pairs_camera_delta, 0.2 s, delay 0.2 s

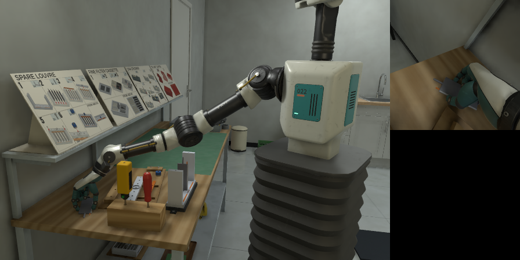R -420 295 1149, 2 100 7, -97 4 -24, 26, tips 16 18 124, 15 73 125, 6 44 67, -10 41 59, -22 41 54. Base. Camera 580, 2 -97 -23

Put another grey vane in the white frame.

position x=-4 y=-5 z=+25 rotation rx=+5.2 ry=-0.3 rz=+1.4 grip=-15 thumb thumb_x=+0 thumb_y=+7 thumb_z=-1 index index_x=+1 index_y=-6 index_z=-1 middle middle_x=+0 middle_y=+0 middle_z=+0 ring ring_x=+0 ring_y=+0 ring_z=+1 little little_x=+1 little_y=-1 little_z=+1 | base forward=+0 left=+0 turn_left=+0.0
